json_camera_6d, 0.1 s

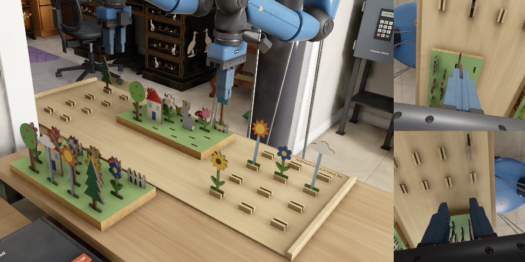R -248 -249 1201, -8 90 43, 61 -30 74, 33. L 65 -93 964, -5 89 45, -62 32 -71, 3. Base. Camera 516, 5 -89 -45
{"right": {"position": [-0.248, -0.249, 1.201], "rotation": [-0.791, -0.317, 0.524, 0.607, -0.297, 0.737], "gripper": 0.033}, "left": {"position": [0.065, -0.093, 0.964], "rotation": [0.783, 0.313, -0.538, -0.620, 0.324, -0.714], "gripper": 0.003}, "base": [0.000, 0.000, 0.000]}

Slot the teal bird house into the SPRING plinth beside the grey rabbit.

{"right": {"position": [-0.268, -0.260, 1.234], "rotation": [-0.791, -0.319, 0.523, 0.609, -0.325, 0.723], "gripper": 0.033}, "left": {"position": [0.016, -0.100, 0.986], "rotation": [0.783, 0.319, -0.534, -0.620, 0.324, -0.715], "gripper": 0.000}, "base": [0.000, 0.000, 0.000]}
